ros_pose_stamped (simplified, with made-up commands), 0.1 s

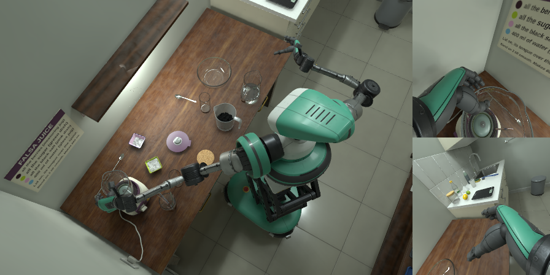R 559 -235 329, 71 50 -50, 57 -82 -1, 96, tips 15 -12 123, 21 106 124, 4 106 125, -13 107 122, -28 104 102. L 187 873 296, 69 5 -72, 16 -98 9, 38, tips 15 -20 124, 21 -73 126, 4 -74 126, -13 -73 122, -28 -75 110. Base. Camera -323 518 1794, 35 -11 -93, -39 -92 -4
right_pose: {position: {x: 0.5590, y: -0.2347, z: 0.3287}, orientation: {x: -0.828, y: -0.254, z: -0.475, w: 0.154}}
right_gripper: {position: 0.0960}
right_thumb: {thumb_x: 0.0150, thumb_y: -0.0121, thumb_z: 0.1231}
right_index: {index_x: 0.0211, index_y: 0.1057, index_z: 0.1242}
right_middle: {middle_x: 0.0040, middle_y: 0.1064, middle_z: 0.1253}
right_ring: {ring_x: -0.0125, ring_y: 0.1068, ring_z: 0.1216}
right_little: {little_x: -0.0282, little_y: 0.1044, little_z: 0.1022}
left_pose: {position: {x: 0.1868, y: 0.8731, z: 0.2959}, orientation: {x: 0.924, y: 0.089, z: 0.371, w: 0.011}}
left_gripper: {position: 0.0382}
left_thumb: {thumb_x: 0.0154, thumb_y: -0.0202, thumb_z: 0.1241}
left_index: {index_x: 0.0212, index_y: -0.0730, index_z: 0.1257}
left_middle: {middle_x: 0.0036, middle_y: -0.0736, middle_z: 0.1255}
left_ring: {ring_x: -0.0125, ring_y: -0.0732, ring_z: 0.1215}
left_little: {little_x: -0.0278, little_y: -0.0745, little_z: 0.1095}
base: {forward: 0.0000, left: 0.0000, turn_left: 0.000}

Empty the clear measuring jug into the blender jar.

right_pose: {position: {x: 0.5590, y: -0.2347, z: 0.3287}, orientation: {x: -0.828, y: -0.255, z: -0.475, w: 0.154}}
right_thumb: {thumb_x: 0.0149, thumb_y: -0.0120, thumb_z: 0.1231}
right_index: {index_x: 0.0211, index_y: 0.1056, index_z: 0.1242}
right_middle: {middle_x: 0.0039, middle_y: 0.1063, middle_z: 0.1253}
right_ring: {ring_x: -0.0126, ring_y: 0.1067, ring_z: 0.1216}
right_little: {little_x: -0.0282, little_y: 0.1043, little_z: 0.1022}
left_pose: {position: {x: 0.1868, y: 0.8732, z: 0.2969}, orientation: {x: 0.924, y: 0.089, z: 0.371, w: 0.011}}
left_thumb: {thumb_x: 0.0154, thumb_y: -0.0200, thumb_z: 0.1241}
left_index: {index_x: 0.0211, index_y: -0.0733, index_z: 0.1257}
left_middle: {middle_x: 0.0036, middle_y: -0.0739, middle_z: 0.1255}
left_ring: {ring_x: -0.0125, ring_y: -0.0735, ring_z: 0.1215}
left_little: {little_x: -0.0278, little_y: -0.0759, little_z: 0.1097}
base: {forward: 0.0000, left: 0.0002, turn_left: 0.000}
